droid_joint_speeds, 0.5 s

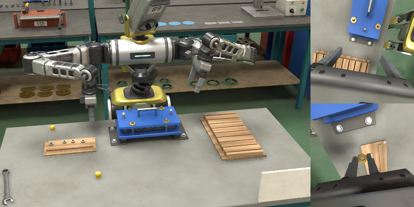R joints 95 70 -92 131 93 -91 -30, 329 -256 113, 0 -1 -100, 100 2 0, 27. L joints 84 67 -54 128 115 -98 -23, 312 202 233, 1 -31 -95, -100 -1 0, 110. Torso joints 403. Base. Camera 1961 -243 1002, -88 14 -45, 16 99 1

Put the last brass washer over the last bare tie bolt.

[0.13, -0.69, 0.16, 0.22, 0.26, -0.03, 0.92, 1.00, 0.00, 0.00, 0.00, 0.00, 0.00, 0.00, 0.00, 0.00, -0.001, 0.000, 0.000, 0.000]
